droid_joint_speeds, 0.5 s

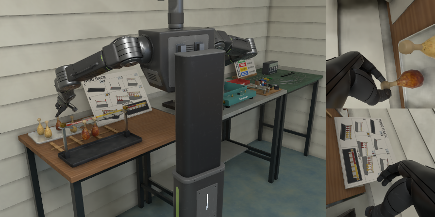R joints 38 79 -68 106 14 -1 29, 521 -328 1061, 57 -3 -82, 56 74 37, 50, tips 12 8 105, 20 71 105, 5 70 105, -8 34 55, -18 33 50. L joints 63 40 -92 56 28 -21 13, 687 359 963, 36 51 -78, -81 58 1, 7, tips 13 -24 104, 13 -50 105, 5 -37 59, -8 -33 52, -17 -33 48. Torso joints 907. Base. Camera -999 740 1534, 80 -51 -32, -54 -84 -2

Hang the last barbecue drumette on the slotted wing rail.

[0.01, 0.00, -0.01, 0.00, 0.00, 0.00, 0.00, 0.38, 0.000, 0.000, 0.000, 0.000, 0.000, 0.000, 0.000, 0.000, 0.000, 0.000, 0.000, 0.000, 0.000, 0.000, 0.000, 0.18, 0.16, -0.03, 0.30, 0.17, -0.19, -0.12, 1.00, 0.002, -0.002, -0.002, 0.000, 0.000, 0.000, 0.000, 0.000, -0.006, 0.000, -0.001, -0.005, 0.000, 0.000, -0.005, 0.000, 0.000, 0.000, 0.000]
